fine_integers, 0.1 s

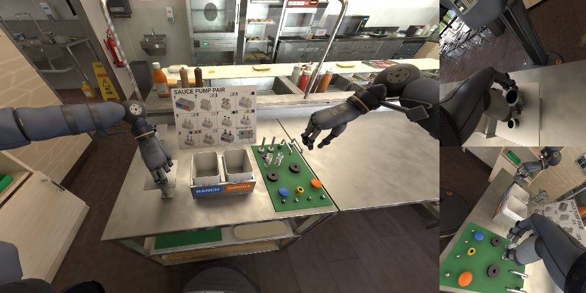R 487 -285 234, 0 0 -100, -5 100 0, 19, tips 15 29 125, 24 64 125, 6 64 125, -10 40 66, -22 39 60. L 411 232 129, 0 1 -100, 77 64 0, 30, tips 16 -25 124, 24 -69 125, 6 -70 125, -10 -40 64, -21 -40 58. Base. Camera 132 5 563, 71 4 -71, 6 -100 0
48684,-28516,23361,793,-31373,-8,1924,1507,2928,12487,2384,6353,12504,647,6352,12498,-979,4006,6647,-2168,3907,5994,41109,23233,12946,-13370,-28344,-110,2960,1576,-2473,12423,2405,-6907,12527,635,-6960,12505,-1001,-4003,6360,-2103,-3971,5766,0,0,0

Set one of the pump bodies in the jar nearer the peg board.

48676,-28533,23366,794,-31376,-7,1921,1521,2931,12491,2380,6423,12490,645,6359,12496,-980,4008,6658,-2150,3908,6001,41257,22639,14332,-12371,-28790,-104,1460,1776,-5373,11323,2205,-5207,12027,535,-5360,11905,-1004,-4003,6122,-2012,-3950,5529,0,0,-1
